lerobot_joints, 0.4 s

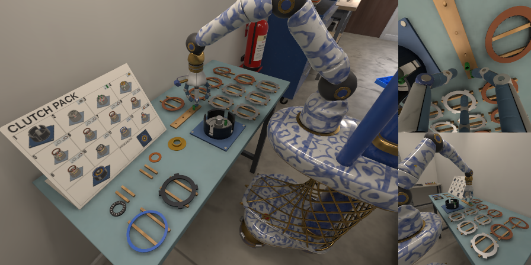R joints -28 37 -15 91 11 53 60, 545 154 62, 0 0 -100, 63 -78 0, 54, tips 0 -25 147, 21 12 147, -49 28 147. Torso joints 521. Base. Camera 82 780 604, 42 -59 -69, -81 -58 0
{"j1.pos": -28.1, "j2.pos": 37.1, "j3.pos": -14.9, "j4.pos": 91.1, "j5.pos": 11.4, "j6.pos": 53.0, "j7.pos": 60.2, "grip.pos": 38, "thumb_x.pos": 0.0, "thumb_y.pos": -24.7, "thumb_z.pos": 146.7, "index_x.pos": 21.2, "index_y.pos": 12.4, "index_z.pos": 146.9, "middle_x.pos": -48.7, "middle_y.pos": 27.7, "middle_z.pos": 146.7, "t1.pos": 521.3, "forward.pos": 0.0, "left.pos": 0.0, "turn_left.pos": 0.0}

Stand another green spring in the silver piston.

{"j1.pos": -30.1, "j2.pos": 37.5, "j3.pos": -17.7, "j4.pos": 91.6, "j5.pos": 13.6, "j6.pos": 52.7, "j7.pos": 70.6, "grip.pos": 38, "thumb_x.pos": 0.0, "thumb_y.pos": -25.0, "thumb_z.pos": 146.7, "index_x.pos": 21.2, "index_y.pos": 11.9, "index_z.pos": 146.9, "middle_x.pos": -48.4, "middle_y.pos": 27.5, "middle_z.pos": 146.9, "t1.pos": 521.3, "forward.pos": 0.0, "left.pos": 0.0, "turn_left.pos": 0.0}
